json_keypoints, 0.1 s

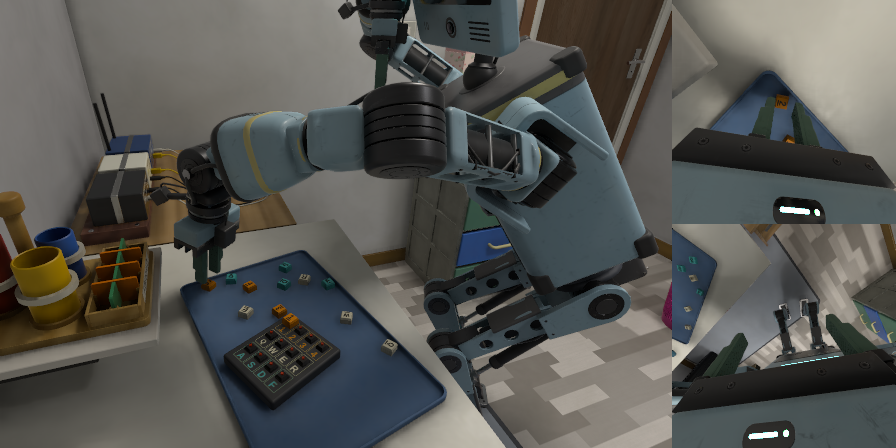R 363 37 326, 0 0 -100, 0 -100 0, 110. L 640 377 42, 16 -4 -99, -28 -96 -1, 26. Base. Camera 341 932 467, 11 -87 -48, -99 -14 2
{"right": {"points": [363.3, 36.7, 445.6, 363.4, 101.6, 325.5, 363.4, -28.4, 325.6]}, "left": {"points": [620.7, 381.3, 160.1, 633.3, 355.2, 41.5, 646.2, 398.9, 42.0]}, "base": [0.0, 0.0, 0.000]}

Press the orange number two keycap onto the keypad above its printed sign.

{"right": {"points": [363.6, 36.5, 445.4, 363.7, 101.4, 325.4, 363.6, -28.6, 325.4]}, "left": {"points": [620.1, 380.9, 159.7, 633.2, 354.9, 41.1, 646.0, 398.6, 41.7]}, "base": [-0.2, 0.1, 0.000]}
